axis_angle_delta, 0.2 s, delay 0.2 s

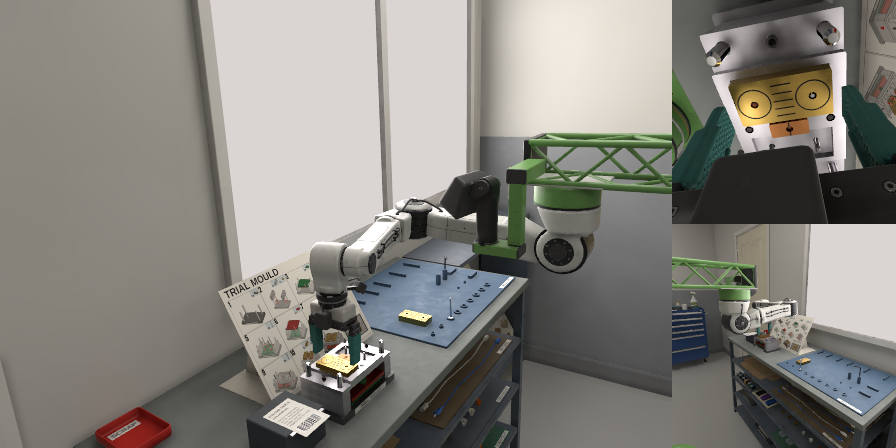R 718 389 125, 0 -1 -100, 100 0 0, 94. Base. Camera 59 1229 717, 58 -77 -26, -81 -59 -6

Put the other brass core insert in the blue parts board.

position: -0.1 0.0 -2.2; rotation: 0.89 -0.39 0.23 0.1
base: 0.0 0.0 0.0
